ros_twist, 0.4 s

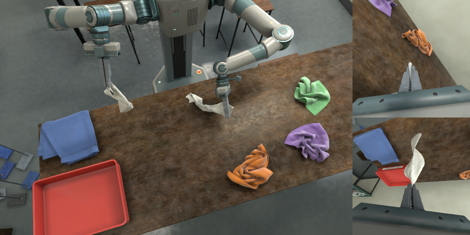R 564 -469 439, 58 -21 -79, 34 94 0, 3. L 715 64 100, 78 -4 -63, 53 -50 69, 3. Base. Camera 1141 -300 1238, -40 7 -91, 27 96 -4

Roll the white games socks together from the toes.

right_twist: {linear: {x: 0.000, y: 0.000, z: 0.000}, angular: {x: 0.00, y: 0.00, z: 0.00}}
right_gripper: {position: 0.005}
left_twist: {linear: {x: 0.046, y: 0.064, z: -0.092}, angular: {x: -0.05, y: 0.03, z: 0.20}}
left_gripper: {position: 0.000}
cmd_vel: {linear: {x: 0.000, y: 0.000}, angular: {z: 0.000}}
